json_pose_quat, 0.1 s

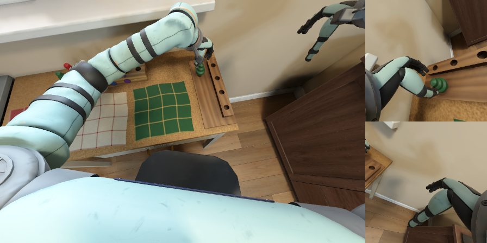R 519 -281 984, 0 0 -100, 100 0 0, 81, tips 13 -10 103, 18 89 104, 3 90 105. L 557 -10 852, 0 1 -100, -77 63 0, 47, tips 13 -9 105, 18 -69 105, 3 -69 105. Base. Head 7 59. Camera 167 7 1259, 31 7 -95, 12 -99 -3
{"right": {"position": [0.519, -0.281, 0.984], "rotation": [0.001, -0.707, -0.707, 0.001], "gripper": 0.081, "thumb": [0.013, -0.010, 0.103], "index": [0.018, 0.089, 0.104], "middle": [0.003, 0.090, 0.105]}, "left": {"position": [0.557, -0.010, 0.852], "rotation": [0.004, -0.429, 0.903, 0.002], "gripper": 0.047, "thumb": [0.013, -0.009, 0.105], "index": [0.018, -0.069, 0.105], "middle": [0.003, -0.069, 0.105]}, "base": [0.000, 0.000, 0.000], "head": [0.127, 1.033]}

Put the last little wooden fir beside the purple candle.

{"right": {"position": [0.520, -0.281, 0.984], "rotation": [0.000, -0.707, -0.707, 0.001]}, "left": {"position": [0.557, -0.009, 0.852]}}
